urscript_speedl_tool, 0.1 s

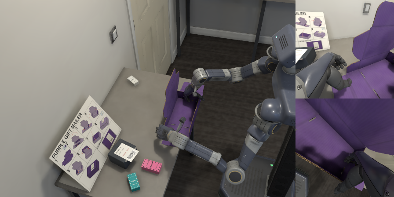R 153 1473 1309, 38 92 3, -87 35 33, 85, tips 14 -10 124, 20 89 126, 6 92 125, -14 88 122, -28 91 108. L -22 1429 1061, 18 78 60, 91 10 -40, 44, tips 15 -17 124, 21 -76 126, 4 -76 125, -12 -77 122, -27 -79 109. Base. Camera 2377, -7 74 67, 100 9 0

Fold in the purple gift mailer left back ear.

speedl(in_tool([0.000, 0.000, 0.000, 0.00, 0.00, 0.00]), a=5) # right
rq_move(34) # right
set_thumb([-0.002, 0.017, -0.003]) # right
set_index([0.000, 0.000, 0.000]) # right
set_middle([0.000, -0.010, 0.000]) # right
set_ring([0.000, 0.000, 0.000]) # right
set_little([0.000, 0.000, 0.000]) # right
speedl(in_tool([-0.017, -0.044, -0.015, 0.11, 0.18, -0.41]), a=5) # left
rq_move(139) # left
set_thumb([0.000, 0.000, 0.000]) # left
set_index([0.000, 0.000, 0.000]) # left
set_middle([0.000, 0.000, 0.000]) # left
set_ring([0.000, 0.000, 0.000]) # left
set_little([0.000, 0.000, 0.000]) # left
set_base([0.000, 0.000, 0.00])
